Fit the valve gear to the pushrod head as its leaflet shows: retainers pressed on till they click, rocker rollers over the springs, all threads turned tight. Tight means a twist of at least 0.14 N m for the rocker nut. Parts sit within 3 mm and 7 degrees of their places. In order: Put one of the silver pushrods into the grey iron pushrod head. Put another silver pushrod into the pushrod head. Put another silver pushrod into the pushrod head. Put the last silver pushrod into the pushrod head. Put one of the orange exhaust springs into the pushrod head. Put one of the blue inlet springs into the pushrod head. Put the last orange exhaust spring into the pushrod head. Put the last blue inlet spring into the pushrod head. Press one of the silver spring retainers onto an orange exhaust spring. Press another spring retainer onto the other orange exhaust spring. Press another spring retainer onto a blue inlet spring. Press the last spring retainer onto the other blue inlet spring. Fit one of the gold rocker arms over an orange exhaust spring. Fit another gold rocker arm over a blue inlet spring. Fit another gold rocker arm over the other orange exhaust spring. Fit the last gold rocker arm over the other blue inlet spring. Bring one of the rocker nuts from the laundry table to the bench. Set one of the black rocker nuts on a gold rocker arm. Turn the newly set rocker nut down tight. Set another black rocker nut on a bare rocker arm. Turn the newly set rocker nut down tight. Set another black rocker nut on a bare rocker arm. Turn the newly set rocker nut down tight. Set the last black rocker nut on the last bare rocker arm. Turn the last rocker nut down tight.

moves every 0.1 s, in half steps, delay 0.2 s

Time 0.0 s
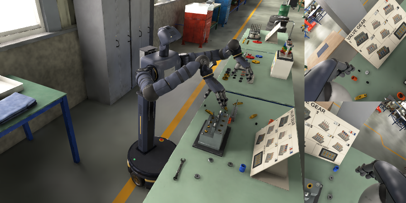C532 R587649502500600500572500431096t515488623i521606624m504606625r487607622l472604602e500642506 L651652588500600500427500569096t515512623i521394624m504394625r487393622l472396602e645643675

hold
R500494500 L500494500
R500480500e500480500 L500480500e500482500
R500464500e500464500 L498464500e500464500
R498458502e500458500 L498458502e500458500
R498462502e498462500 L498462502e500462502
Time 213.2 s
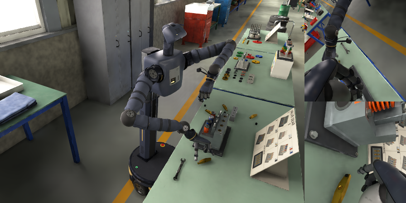C532 R581731478522581445593500538072t515488623i515606624m507543574r490540566l479539559e471673490 L588689569500600500556500583000t515457624i524448625m506449625r490459560l479460555e645619652

R500526502
R500516502
hold
hold
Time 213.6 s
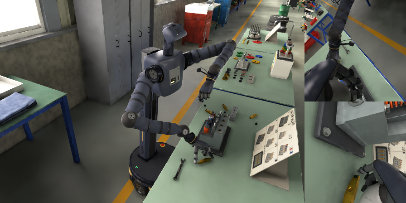C532 R581737478522581445592501538072t515488623i515606624m507543574r490540566l479539559e472676490 L588689569500600500556500583000t515457624i524448625m506449625r490459560l479460555e645619652

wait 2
Rt500508501i500497501
Rt500510501i500495501
Rt500509501i500496501
Rt500507501i500493501
Rt500503501i500496501
Rt500507501i500492502m500500499r500500499l500500499
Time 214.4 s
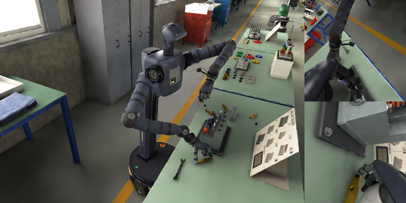C532 R581738478522581445593500538061t515497624i515602625m507543574r490540566l479539559e472676490 L588689569500600500556500583000t515457624i524448625m506449625r490459560l479460555e645619652

Rt500512501i500489502m500500497r500500497l500500497
Rt500513501i500488502
Rt500512501m500500497r500500497
R500498500m500500497r500500497l501500498
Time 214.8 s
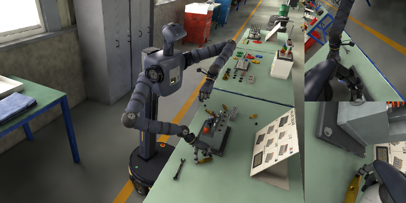C532 R581738478522581445593500538059t515497624i515600625m507543573r490540565l479539558e472676490 L588689569500600500556500583000t515457624i524448625m506449625r490459560l479460555e645619652

R500496500m500500497l501501498
R500492500m500500497r500500497l500501498
R500490500m500500497r500500497l500500498
R500488500
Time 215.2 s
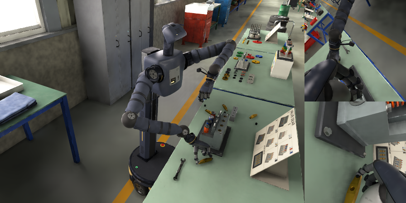C532 R581737478522581445593500538058t515498624i515599625m507544569r491540561l479540555e472676490 L588689569500600500556500583000t515457624i524448625m506449625r490459560l479460555e645619652

R500486500m500500497r500501498l500501498
R500480500504500500500
R500476498508504503500
R500482496515508506500m500501498r499501499l500501498
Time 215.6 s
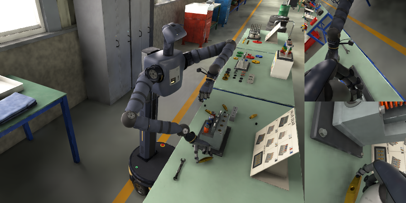C532 R581735478522581445592500538057t515498624i515599625m507544566r491540558l479540553e472675490 L588689569500600500556500583000t515457624i524448625m506449625r490459560l479460555e645619652

R502492496525512509500
R502498496529514510500
R502498496529514510500r500501499
R502496496529514510500
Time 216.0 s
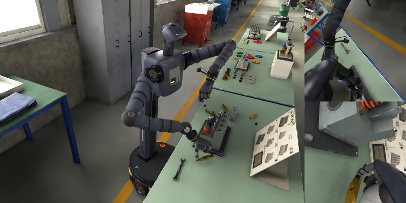C532 R581732478516588455595500533058t515499624i515598625m507544563r490541557l478542551e473672489 L588689569500600500556500583000t515457624i524448625m506449625r490459560l479460555e645619652

R500496496529516508500
R501498494530516506500
R501500494530514506500
R503498494530514506500
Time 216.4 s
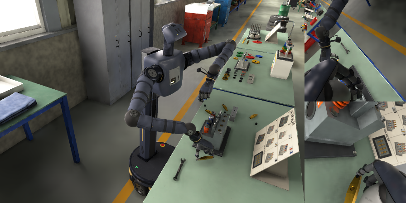C532 R581731478505597474598500522058t515498624i515599625m507545563r490542556l478542551e477671487 L588689569500600500556500583000t515457624i524448625m506449625r490459560l479460555e645619652

R503498494530514504500
R501500494530514502500
R499500494532516502500
R499500494532516502500
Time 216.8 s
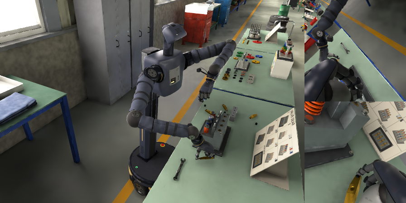C532 R581732477500600500600500509058t515499624i515598625m507545563r490542556l478542551e480672487 L588689569500600500556500583000t515457624i524448625m506449625r490459560l479460555e645619652

R499500494530514502500
R499502494530514500500
R498502496530514500500
R498502496531514498500
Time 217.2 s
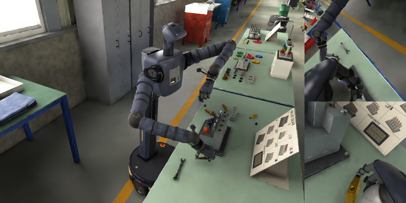C532 R581731477500598521600500499058t515499624i515598625m507545563r490542556l478542551e482674487 L588689569500600500556500583000t515457624i524448625m506449625r490459560l479460555e645619652

R499502494529516497500
R497504494529516497500
R498504496529514495500
R498510498521510496500e504510502
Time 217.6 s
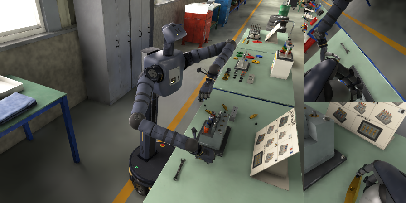C532 R581732477505590543599500488058t515498624i515599625m507545563r490542556l478542551e483677488 L588689569500600500556500583000t515457624i524448625m506449625r490459560l479460555e645619652

R498518500512506497500e504508502
R500518500
R500516500
R500514500500500500500
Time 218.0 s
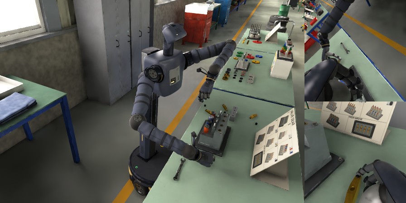C532 R581734476512582557598500480058t515498624i515599625m507545563r490542556l478542551e483679489 L588689569500600500556500583000t515457624i524448625m506449625r490459560l479460555e645619652

R500512500
R500510500
R500508500
hold
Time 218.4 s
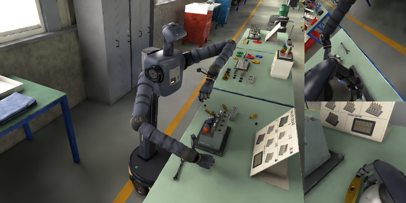C532 R581737476512581557598500479058t515499624i515599625m507545563r490542556l478542551e484681490 L588689569500600500556500583000t515457624i524448625m506449625r490459560l479460555e645619652

hold
Rt500509501i500491502r500501500
Rt500503501i500497501
Rt500499500i500501500r500499500
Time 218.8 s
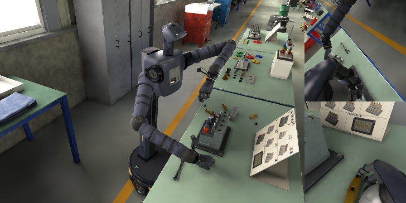C532 R581738476512581557598500479058t515498624i515599625m507545563r490542556l478542551e484681490 L588689569500600500556500583000t515457624i524448625m506449625r490459560l479460555e645619652

Rt500498500i500501500r500499500
Rt500497500i500502500
Rt499496500i500503499
Rt499491498i500504499m500499505r500499502l500499501
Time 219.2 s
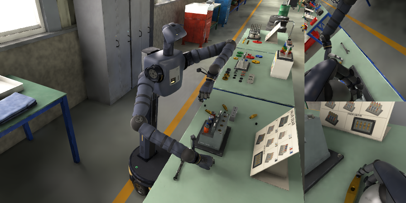C532 R581738476512581557598500479061t515497624i515601625m507545563r490542556l478542550e484681490 L588689569500600500556500583000t515457624i524448625m506449625r490459560l479460555e645619652

Rt499491498m500499506r500499506l501498505
Rt500494499m500500507l500498504
Rt500499500m500500506l500498506
Rm500500505r500500502l500499504
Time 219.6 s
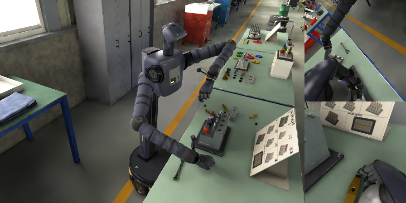C532 R581738476512581557598500479070t515489623i515603624m507544567r490541558l478541552e484681490 L588689569500600500556500583000t515457624i524448625m506449625r490459560l479460555e645619652

Rr500500502l501500504
Rm500500502r500500502l501500502
Rr500500502
R500498500r500500502l500500501
